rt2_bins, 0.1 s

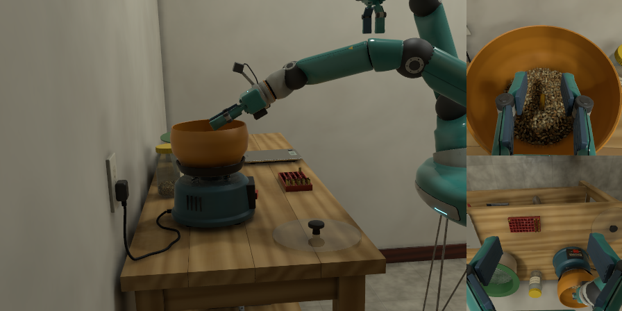R 360 -92 1319, 0 0 -100, 0 100 0, 96. L 815 53 1115, 88 -1 -47, -1 -100 0, 40. Camera 844 1356 1331, -5 -97 -23, -100 6 -4

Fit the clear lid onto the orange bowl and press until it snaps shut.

0 128 128 128 128 128 128 0 128 128 128 128 128 128 148
